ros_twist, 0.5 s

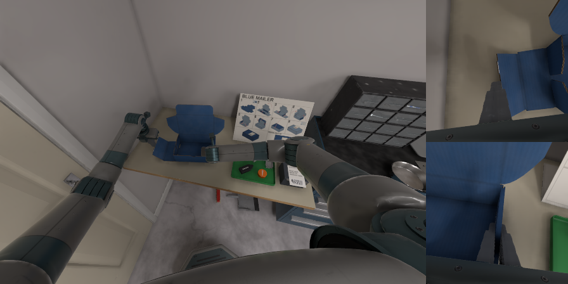R 686 -142 33, 63 -16 -76, -25 -97 0, 9. L 781 214 66, 26 -3 -97, -25 -97 -4, 0. Base. Head -12 50. Camera 129 -13 795, 63 -13 -77, -21 -98 0

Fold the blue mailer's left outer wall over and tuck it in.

right_twist: {linear: {x: 0.000, y: -0.001, z: 0.000}, angular: {x: 0.00, y: 0.00, z: 0.00}}
right_gripper: {position: 0.004}
left_twist: {linear: {x: -0.026, y: -0.098, z: 0.015}, angular: {x: 0.00, y: 0.00, z: 0.00}}
left_gripper: {position: 0.000}
cmd_vel: {linear: {x: 0.000, y: 0.000}, angular: {z: 0.000}}
head: {pan: 0.00, tilt: 0.00}
